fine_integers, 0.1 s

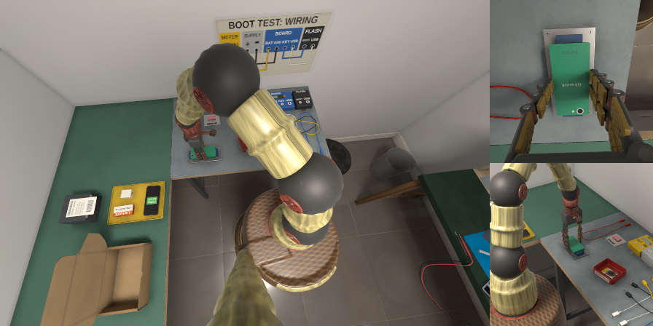R 482 287 47, -1 0 -100, -99 13 1, 58. Camera 34 181 878, 37 -10 -92, -24 -97 0
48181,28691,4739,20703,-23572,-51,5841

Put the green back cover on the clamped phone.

48199,28696,4826,20707,-23564,-35,7759
